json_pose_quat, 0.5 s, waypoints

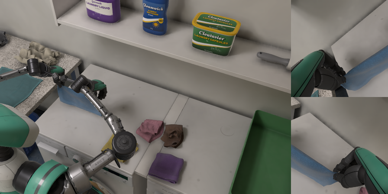R 584 -60 1003, 4 0 -100, 100 1 4, 0, tips 15 37 125, 22 51 126, 2 49 125, -12 47 121, -27 49 109. L 582 149 1003, 4 -1 -100, -100 4 -4, 0, tips 16 -37 125, 22 -51 126, 4 -51 126, -13 -47 122, -27 -49 109. Base. Camera -224 -719 2066, 62 30 -72, 44 -90 0
{"right": {"position": [0.584, -0.060, 1.003], "rotation": [0.013, 0.703, 0.711, 0.015], "gripper": 0.000, "thumb": [0.015, 0.037, 0.125], "index": [0.022, 0.051, 0.126], "middle": [0.002, 0.049, 0.125], "ring": [-0.012, 0.047, 0.121], "little": [-0.027, 0.049, 0.109]}, "left": {"position": [0.582, 0.149, 1.003], "rotation": [0.012, -0.694, 0.720, -0.015], "gripper": 0.000, "thumb": [0.016, -0.037, 0.125], "index": [0.022, -0.051, 0.126], "middle": [0.004, -0.051, 0.126], "ring": [-0.013, -0.047, 0.122], "little": [-0.027, -0.049, 0.109]}, "base": [0.000, 0.000, 0.000]}

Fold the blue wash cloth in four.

{"right": {"position": [0.582, -0.061, 0.990], "rotation": [0.037, 0.702, 0.710, 0.041], "thumb": [0.020, 0.078, 0.102], "index": [0.018, 0.027, 0.114], "middle": [0.005, 0.040, 0.119]}, "left": {"position": [0.580, 0.149, 0.990], "rotation": [0.034, -0.695, 0.717, -0.041], "thumb": [0.021, -0.079, 0.102], "index": [0.018, -0.026, 0.114], "middle": [0.005, -0.039, 0.119], "ring": [-0.013, -0.048, 0.122]}, "base": [0.000, 0.001, 0.001]}
